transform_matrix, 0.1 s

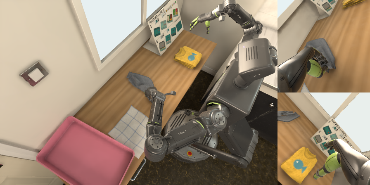R 379 -350 267, 0 -1 -100, 96 27 0, 96, tips 15 -12 123, 21 106 124, 4 106 125, -13 107 122, -28 104 102. L 396 172 39, 0 0 -100, -78 63 0, 5, tips 15 -37 122, 22 -55 126, 5 -57 126, -14 -61 123, -30 -62 111. Base. Camera 175 624 980, 30 -39 -87, -80 -60 -1
right matrix: -0.266 0.964 0.003 0.379 0.964 0.266 -0.006 -0.350 -0.006 0.001 -1.000 0.267; gripper: 0.096; thumb: 0.015 -0.012 0.123; index: 0.021 0.106 0.124; middle: 0.004 0.106 0.125; ring: -0.013 0.107 0.122; little: -0.028 0.104 0.102
left matrix: -0.629 -0.777 -0.004 0.396 -0.777 0.629 -0.003 0.172 0.005 0.002 -1.000 0.039; gripper: 0.005; thumb: 0.015 -0.037 0.122; index: 0.022 -0.055 0.126; middle: 0.005 -0.057 0.126; ring: -0.014 -0.061 0.123; little: -0.030 -0.062 0.111
base: 0.000 0.000 0.000

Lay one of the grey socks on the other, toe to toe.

right matrix: -0.266 0.964 0.002 0.379 0.964 0.266 -0.005 -0.350 -0.005 0.000 -1.000 0.267
left matrix: -0.623 -0.782 -0.004 0.396 -0.782 0.623 -0.003 0.172 0.005 0.002 -1.000 0.056; gripper: 0.048; thumb: 0.015 -0.014 0.124; index: 0.021 -0.078 0.125; middle: 0.004 -0.075 0.126; ring: -0.014 -0.078 0.122; little: -0.028 -0.079 0.110
